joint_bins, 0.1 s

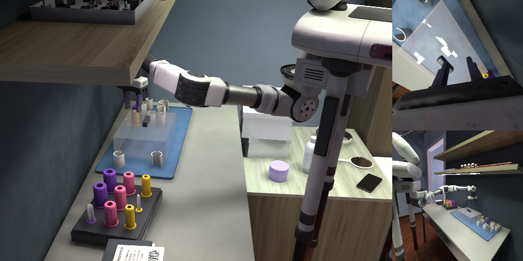R joints -51 102 88 80 78 94 62, 816 103 936, 0 0 -100, 100 -4 0, 42. Torso joints 571. Base. Camera -20 1201 1555, 41 -79 -46, -88 -47 3

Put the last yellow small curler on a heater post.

143 128 131 113 128 129 122 97 128 128 128 128
